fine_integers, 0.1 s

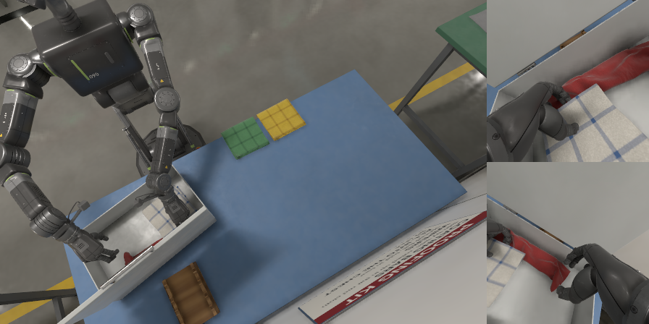R 669 -262 1032, -3 14 -99, 98 19 0, 48, tips 15 16 124, 23 78 125, 6 78 125, -10 40 66, -21 39 59. L 661 -39 881, 2 -17 -99, -99 -16 1, 47, tips 15 -18 125, 24 -76 126, 6 -83 125, -10 -40 66, -21 -39 59. Base. Camera 1014 163 2019, -36 13 -92, 49 87 -6
66884,-26170,103229,-19257,-23371,-1322,4754,1474,1561,12402,2337,7799,12506,638,7829,12509,-985,4026,6569,-2128,3922,5942,66148,-3934,88102,22979,-19594,1882,4685,1477,-1767,12467,2353,-7626,12560,627,-8279,12501,-957,-4000,6616,-2122,-3900,5918,0,0,0

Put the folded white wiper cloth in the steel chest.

66899,-26188,103223,-19263,-23375,-1321,4797,1480,1620,12403,2336,7814,12506,634,7822,12512,-990,4044,6500,-2071,3935,5942,66401,-3894,88184,23136,-19818,2316,5376,1483,-1475,12457,2356,-7804,12532,624,-8952,12426,-962,-4051,6530,-2138,-3931,5898,-9,15,0
